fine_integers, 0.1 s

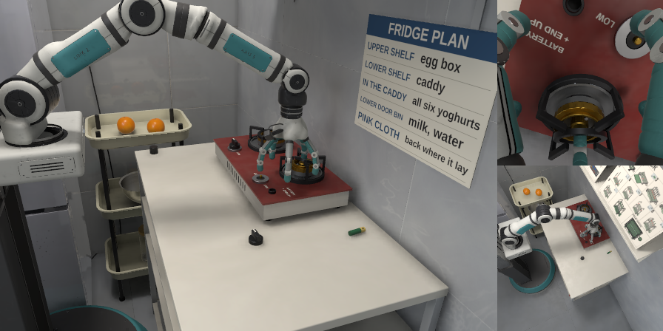R 713 -134 128, -1 0 -100, 43 90 0, 146, tips 0 -81 147, 77 -25 147, 47 65 147, -48 66 147, -77 -25 147. Base. Camera 236 -1107 626, 31 85 -42, 94 -34 2
71308,-13415,12771,-6839,-30615,43,14563,0,-8066,14666,7700,-2510,14659,4748,6523,14703,-4770,6559,14675,-7697,-2491,14674,0,0,0

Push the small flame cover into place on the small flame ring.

71028,-13620,12779,-6842,-30606,47,14606,0,-8075,14662,7693,-2519,14655,4791,6558,14692,-4757,6524,14683,-7709,-2486,14666,-3,2,0
